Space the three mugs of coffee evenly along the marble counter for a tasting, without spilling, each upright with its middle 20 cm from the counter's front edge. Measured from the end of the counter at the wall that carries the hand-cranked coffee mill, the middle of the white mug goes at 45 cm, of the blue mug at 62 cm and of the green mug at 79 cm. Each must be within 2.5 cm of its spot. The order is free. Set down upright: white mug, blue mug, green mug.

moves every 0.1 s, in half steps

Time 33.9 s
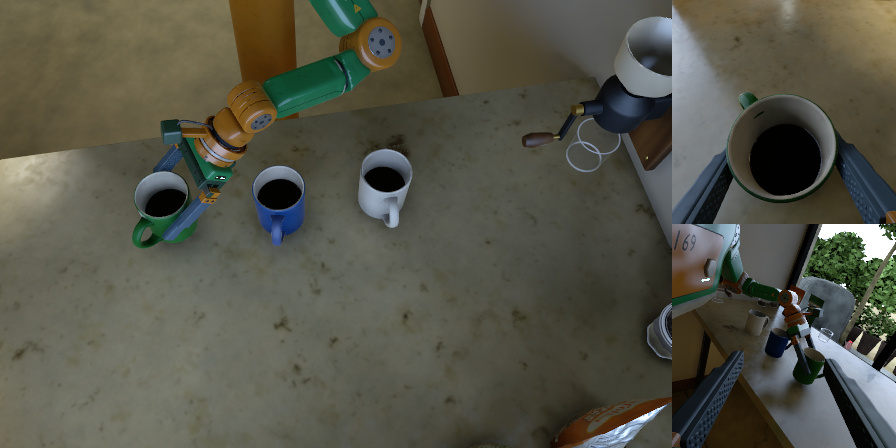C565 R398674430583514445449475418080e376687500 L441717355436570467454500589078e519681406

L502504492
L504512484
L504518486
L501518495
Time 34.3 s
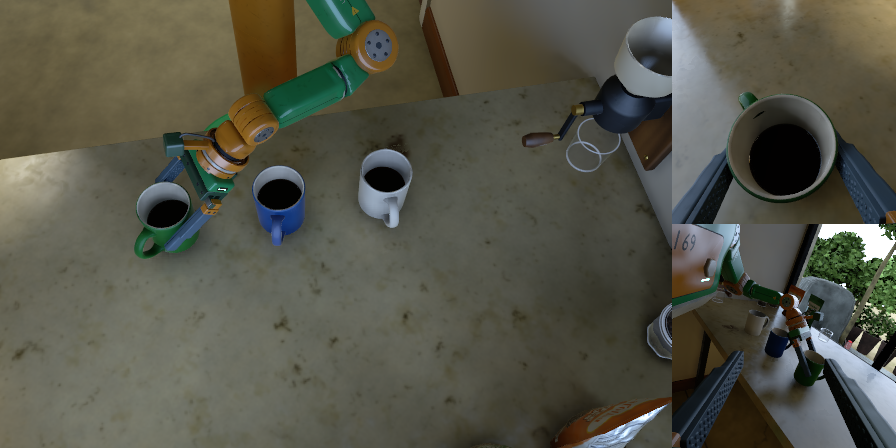C565 R398675430583514445449475418080e376687500 L441721352436569467454500589078e518682405

L501512502
L501508502500500500510
hold
L501502502
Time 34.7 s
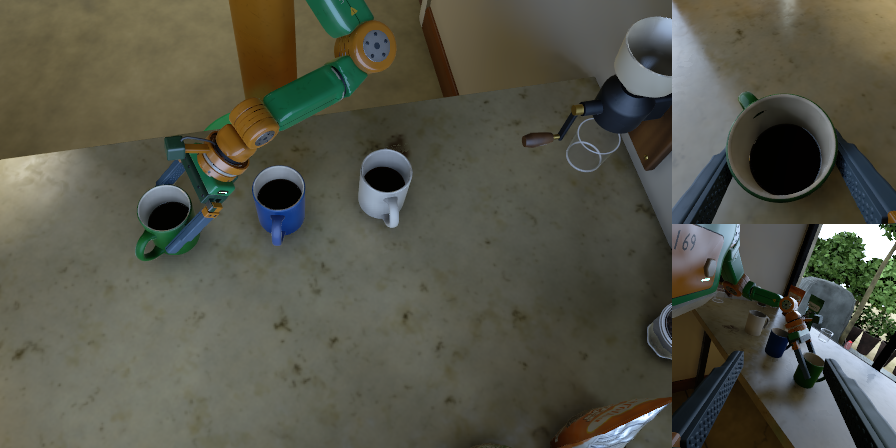C565 R398674430583514445449475418080e376687500 L441722352436569467454500589080e518683406

hold
hold
hold
hold
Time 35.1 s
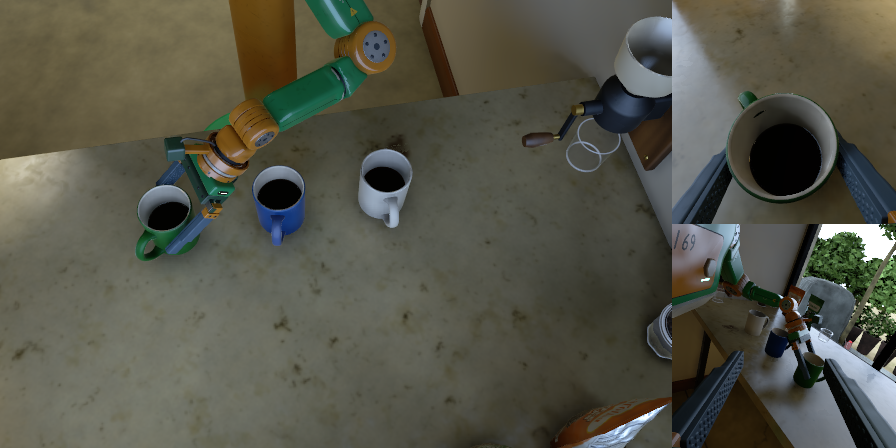C565 R398674430583514445449475418080e376687500 L441722352436569467454500589080e518683406

hold
hold
L507492505
L516486507
L518484511
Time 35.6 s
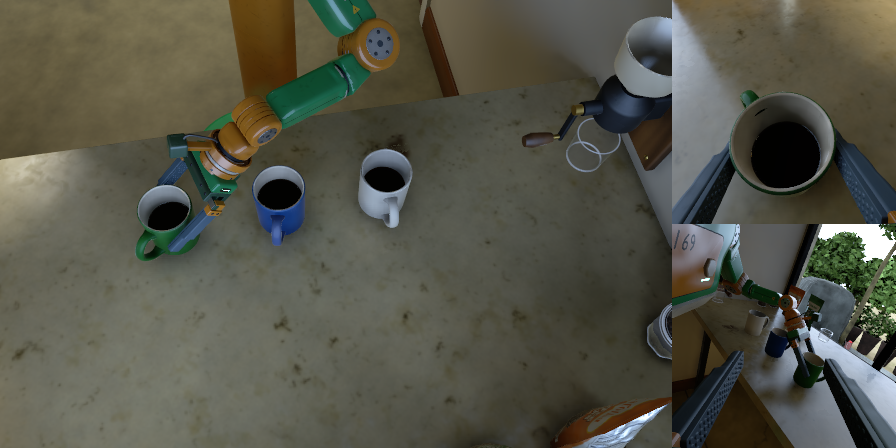C565 R398675430583514445449475418080e376687500 L443721352436569467454500589080e519681406

L518482511
L518482511
L517482509
L517482509
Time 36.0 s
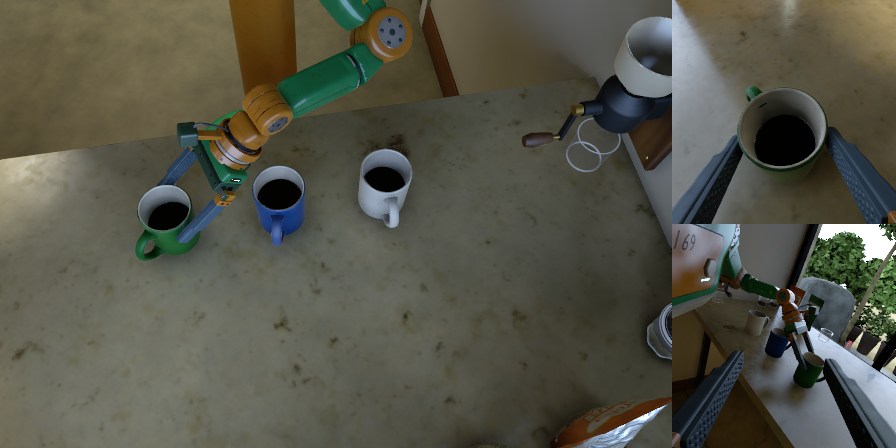C565 R398674430583514445449475418080e376687500 L446717355436569467454500589080e523678407

L519480510
L530472515500498500500
L541460520
L548448523
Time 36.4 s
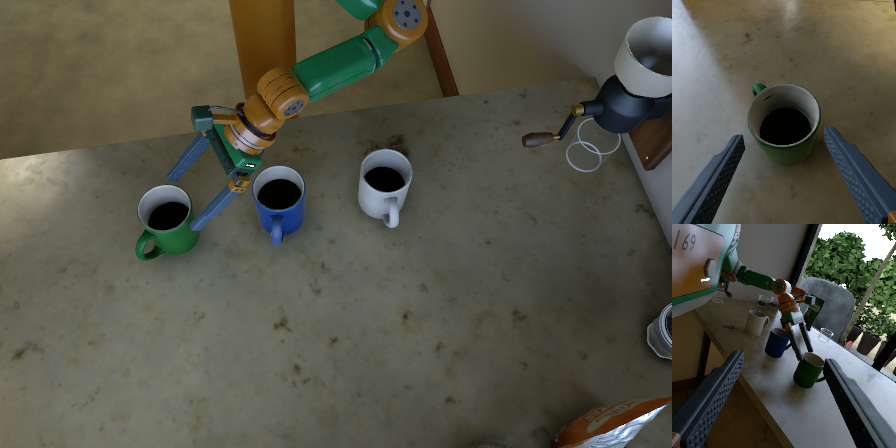C565 R398675430583514445449475417080e376687500 L452711358436569467454500589080e529673412

L552442523
L552440523
L547442522
L534454515
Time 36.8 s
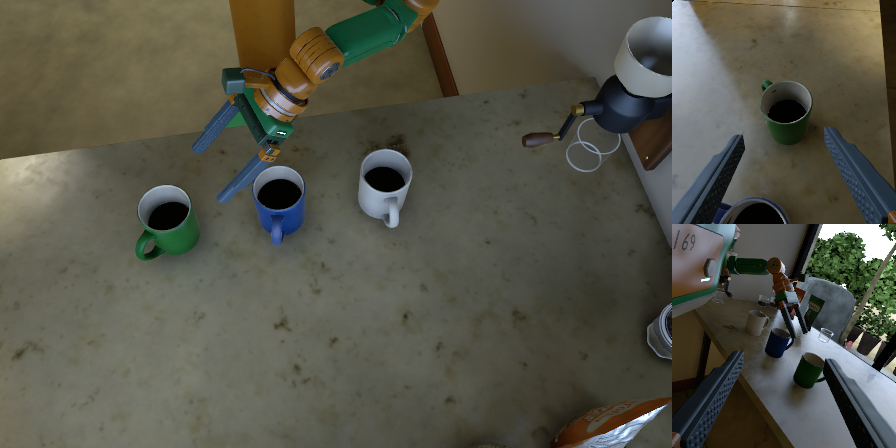C565 R398674430583514445449475417080e376687500 L462698363436569467455500589080e533672420

L522470510
L510486506
hold
hold
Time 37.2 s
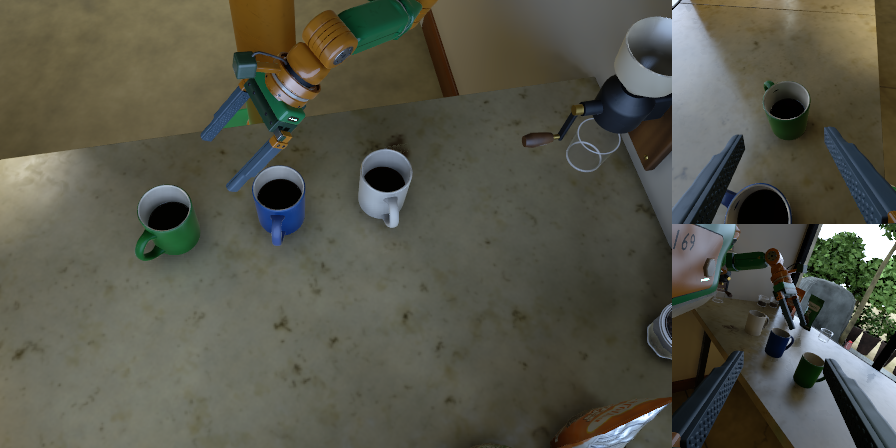C565 R398674430583514445449475418080e376687500 L465694364436569467455500589080e533672421

L501498502
hold
hold
hold
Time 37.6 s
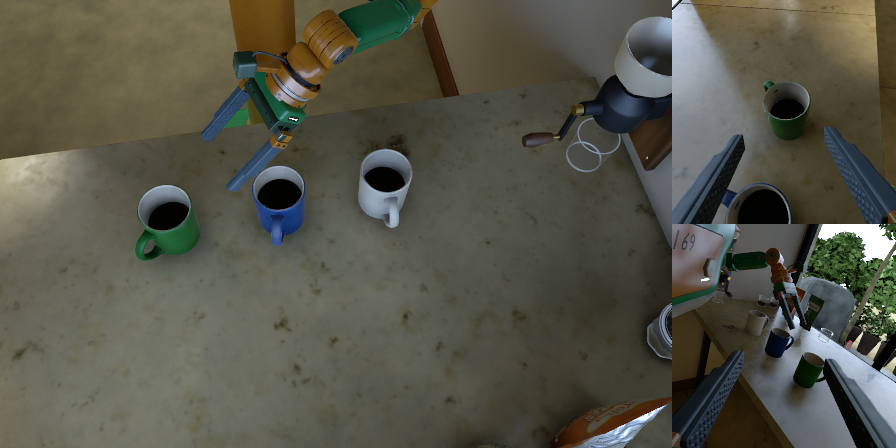C565 R398674430583514445449475418080e376687500 L465693364436569467455500589080e533672421

hold
hold
hold
hold
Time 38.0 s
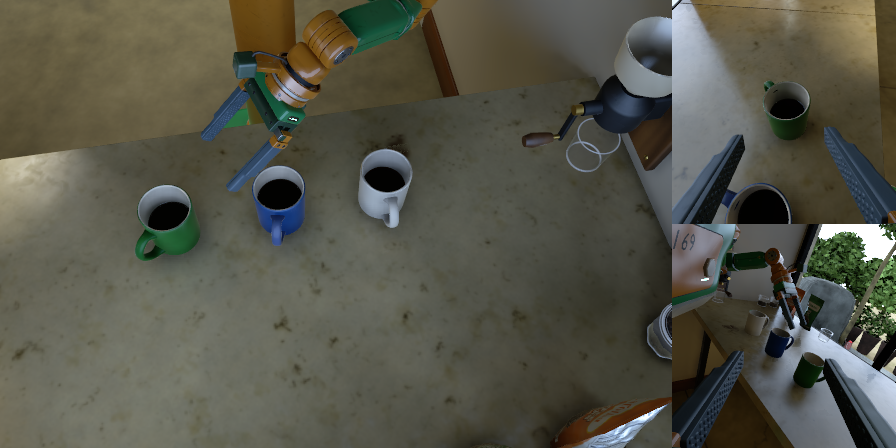C565 R398674430583514445449475418080e376687500 L465693364436569467455500589080e533672421

hold
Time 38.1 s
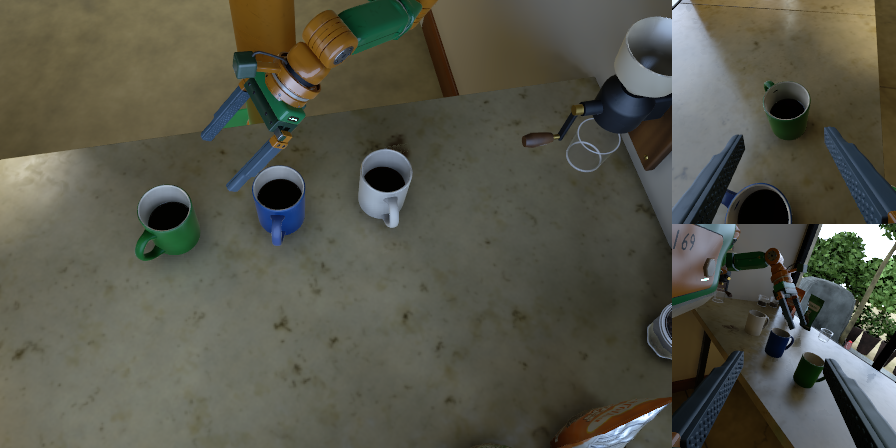C565 R398674430583514445449475418080e376687500 L465693364436569467455500589080e533672421

hold
hold
hold
hold
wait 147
done
